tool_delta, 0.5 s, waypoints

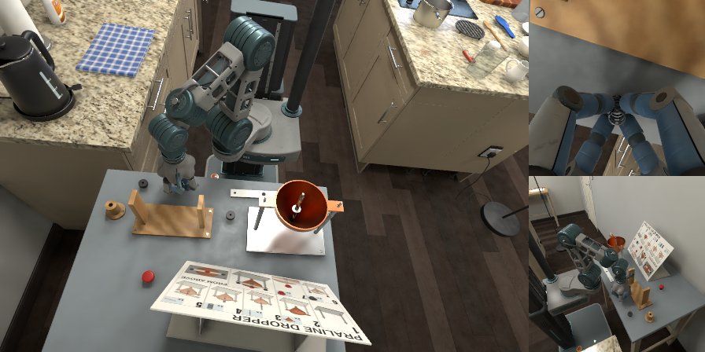R -156 810 434, 0 100 0, -88 0 48, 15, tips 0 -18 157, 18 0 158, 0 17 158, -16 0 158. Base. Camera 846, 12 85 51, 99 -14 0

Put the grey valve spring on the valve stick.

R498488462500500495485t500509496i484500491m500483491r516500491 B500500500
